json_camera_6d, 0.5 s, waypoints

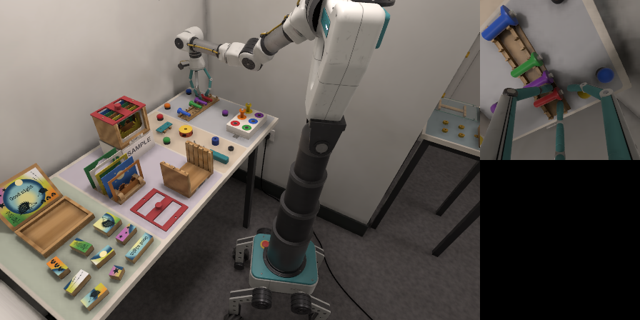R -202 -338 1487, 5 78 63, 7 -63 77, 36, tips 0 -25 200, 21 12 199, -21 12 199. Base. Camera 1595, 4 -74 -68
{"arm": {"position": [-0.202, -0.338, 1.487], "rotation": [-0.997, -0.005, 0.082, 0.066, -0.632, 0.772], "gripper": 0.036, "thumb": [0.000, -0.025, 0.200], "index": [0.021, 0.012, 0.199], "middle": [-0.021, 0.012, 0.199]}, "base": [0.000, 0.000, 0.000]}

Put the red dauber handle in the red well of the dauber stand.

{"arm": {"position": [-0.203, -0.335, 1.489], "rotation": [-0.997, -0.006, 0.081, 0.067, -0.632, 0.772], "gripper": 0.030, "thumb": [0.000, -0.019, 0.200], "index": [0.017, 0.010, 0.199], "middle": [-0.017, 0.009, 0.199]}, "base": [0.000, 0.000, 0.000]}
